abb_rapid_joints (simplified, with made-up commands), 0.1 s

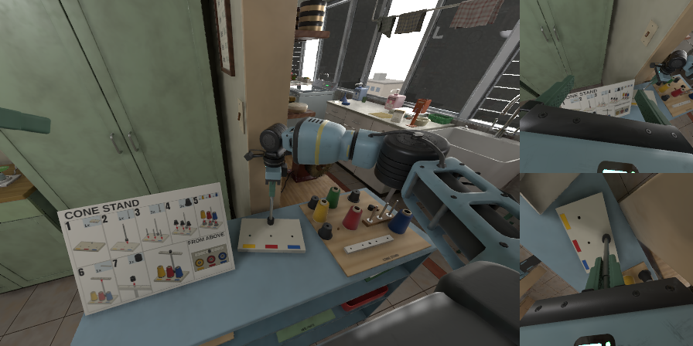R joints 109 30 -102 73 98 -84 153, 569 -210 192, 0 0 -100, 93 -36 0, 11. L joints 16 130 28 124 -69 36 31, 436 233 533, 78 -34 -53, -43 -90 -5, 110. Torso joints 498. Base. Head -17 34. Camera 124 -26 601, 79 -24 -56, -29 -96 0
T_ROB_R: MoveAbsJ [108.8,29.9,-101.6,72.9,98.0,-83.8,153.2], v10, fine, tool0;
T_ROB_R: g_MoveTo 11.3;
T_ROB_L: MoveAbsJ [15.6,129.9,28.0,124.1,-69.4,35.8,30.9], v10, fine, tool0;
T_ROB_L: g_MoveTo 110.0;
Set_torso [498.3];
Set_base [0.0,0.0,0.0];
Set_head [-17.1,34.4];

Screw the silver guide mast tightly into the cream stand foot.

T_ROB_R: MoveAbsJ [108.8,29.8,-101.6,72.6,98.0,-83.9,153.0], v20, fine, tool0;
T_ROB_R: g_MoveTo 22.3;
T_ROB_L: MoveAbsJ [15.5,129.9,27.9,124.1,-69.4,35.7,30.9], v10, fine, tool0;
Set_base [0.1,0.0,0.0];
Set_head [-17.0,34.4];
